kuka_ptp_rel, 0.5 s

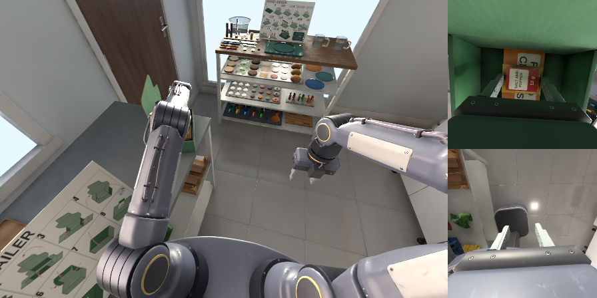R joints -5 10 5 116 -23 60 24, 368 -203 182, -2 2 -100, -4 -100 -2, 54. L joints -8 70 -43 43 4 72 96, 646 333 53, -7 27 -96, 96 27 0, 81. Torso joints 578. Base. Head 8 52. Camera 47 11 705, 61 9 -79, 14 -99 0

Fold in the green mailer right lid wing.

R: PTP_REL {A1 5.43, A2 6.77, A3 -2.65, A4 -11.29, A5 11.06, A6 6.88, A7 -0.32}
L: PTP_REL {A1 -4.20, A2 -12.26, A3 1.44, A4 9.34, A5 0.98, A6 2.54, A7 -4.04}
